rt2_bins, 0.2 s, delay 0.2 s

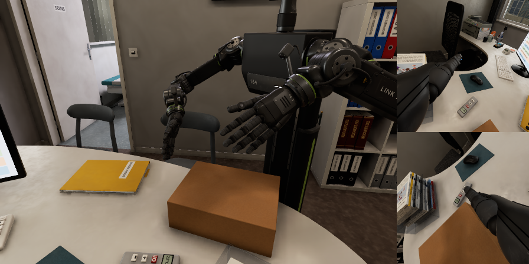R 494 -5 231, -16 94 -28, 85 -1 -53, 25, tips 47 87 63, 23 121 81, 3 128 86, -15 122 82, -34 104 71. L 523 240 369, 22 -73 -65, -93 -35 8, 23, tips 47 -87 63, 22 -118 85, 3 -129 85, -15 -122 82, -33 -101 75. Camera 847 544 545, -54 -74 -40, -80 59 -1

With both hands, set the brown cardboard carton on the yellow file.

0 128 128 125 128 128 128 175 128 128 128 128 128 128 128 128 128 128 128 128 128 128 128 119 130 117 113 132 133 179 128 128 128 128 128 128 128 128 128 128 128 128 128 128 128
